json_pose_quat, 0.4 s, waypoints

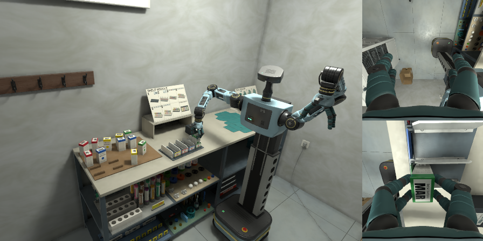R 316 -387 114, 1 1 -100, 5 -100 -1, 35, tips 19 -26 130, 19 26 131, -19 26 131, -19 -26 131. L 343 438 581, 0 0 -100, 0 -100 0, 112, tips 19 66 131, 19 -66 131, -19 -66 131, -19 66 131. Base. Camera 1464 784 969, -58 -70 -40, -79 62 6
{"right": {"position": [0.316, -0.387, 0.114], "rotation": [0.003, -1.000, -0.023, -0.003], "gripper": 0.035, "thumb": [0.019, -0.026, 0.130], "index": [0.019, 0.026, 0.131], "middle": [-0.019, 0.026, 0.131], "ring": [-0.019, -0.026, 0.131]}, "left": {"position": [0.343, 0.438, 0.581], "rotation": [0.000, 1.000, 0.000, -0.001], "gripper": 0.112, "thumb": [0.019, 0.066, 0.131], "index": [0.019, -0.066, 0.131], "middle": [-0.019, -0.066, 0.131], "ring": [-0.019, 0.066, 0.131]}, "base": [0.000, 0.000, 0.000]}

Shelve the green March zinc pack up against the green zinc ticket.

{"right": {"position": [0.315, -0.383, 0.099], "rotation": [0.003, -1.000, -0.023, -0.004], "gripper": 0.021, "thumb": [0.019, -0.013, 0.127], "index": [0.019, 0.003, 0.123], "middle": [-0.019, 0.003, 0.123], "ring": [-0.019, -0.003, 0.123]}}
